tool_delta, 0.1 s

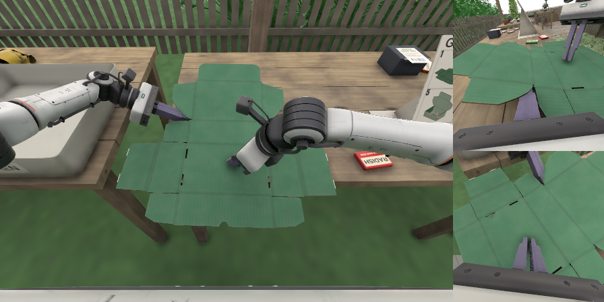R 21 437 301, -38 87 32, 65 0 76, 8. L -116 443 461, 87 50 2, 2 0 -100, 0. Base. Head 0 53. Camera 1261, 0 80 61, 100 0 0

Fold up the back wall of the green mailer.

R493501514500500500540 L501500500500500500501 B500500500
